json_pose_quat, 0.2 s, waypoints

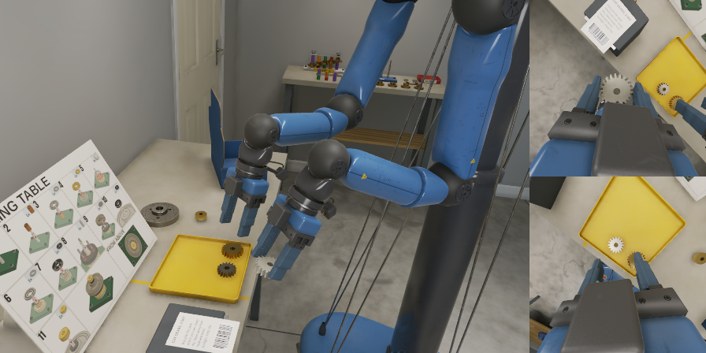R 500 171 126, 22 16 -96, 61 -79 1, 57. L 437 347 160, 43 19 -88, 40 -91 1, 58. Base. Camera 512 983 666, -8 -89 -45, -100 6 6
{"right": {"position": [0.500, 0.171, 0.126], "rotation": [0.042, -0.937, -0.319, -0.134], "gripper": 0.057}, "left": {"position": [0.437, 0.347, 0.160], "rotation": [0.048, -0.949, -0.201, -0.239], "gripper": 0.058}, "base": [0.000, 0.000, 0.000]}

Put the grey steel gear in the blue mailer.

{"right": {"position": [0.506, 0.177, 0.084], "rotation": [0.045, -0.937, -0.320, -0.135]}, "left": {"position": [0.438, 0.346, 0.159], "rotation": [0.049, -0.949, -0.202, -0.238], "gripper": 0.048}, "base": [0.000, -0.001, 0.000]}
